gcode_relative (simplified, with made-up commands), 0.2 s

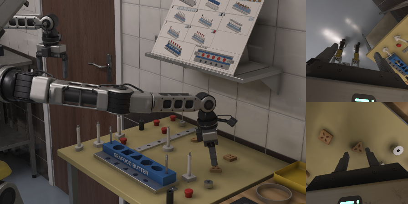R 332 -764 45, 7 -17 -98, -93 -37 -1, 50. L 401 -48 248, 0 0 -100, 0 -100 0, 110. Base. Camera -1106 -1205 757, 86 40 -32, 43 -90 0

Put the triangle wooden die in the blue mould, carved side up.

T1 G91 G1 X0.5 Y-0.5 Z-0.8
